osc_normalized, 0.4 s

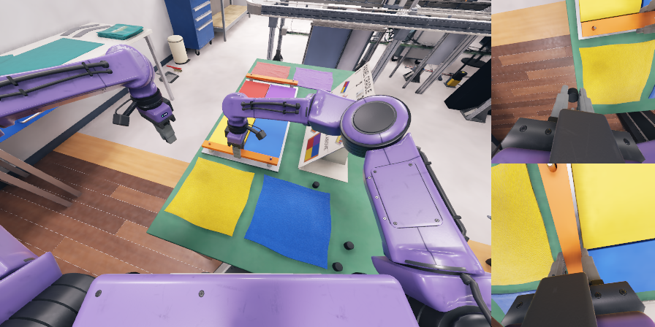R 548 28 53, 0 0 -100, 95 -30 0, 31. L 501 250 182, 0 0 -100, -59 -81 0, 21. Base. Head 0 54. Camera 123 0 561, 58 0 -81, 0 -100 0

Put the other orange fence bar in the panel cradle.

[0.000, -0.005, -0.002, 0.000, 0.000, 0.000, -0.07, 0.000, 0.000, 0.000, 0.000, 0.000, 0.000, 1.00, 0.000, 0.000, 0.000, 0.000, 0.000]
